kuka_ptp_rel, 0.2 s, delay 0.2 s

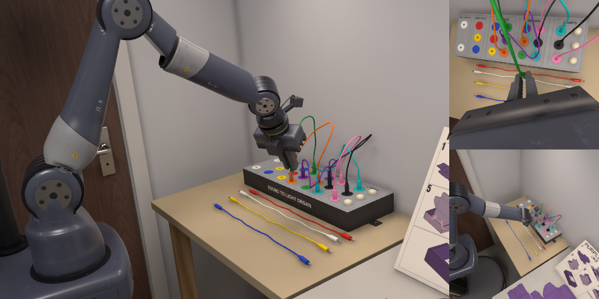R joints 4 37 86 28 37 -56, 610 22 148, 40 26 -88, 53 -85 0, 10. Torso joints 535. Base. Camera 61 -956 554, 34 89 -30, 91 -39 -11

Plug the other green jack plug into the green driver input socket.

PTP_REL {A1 -1.29, A2 3.82, A3 -2.56, A4 3.91, A5 -2.21, A6 -2.75}
GRIP(0.2)
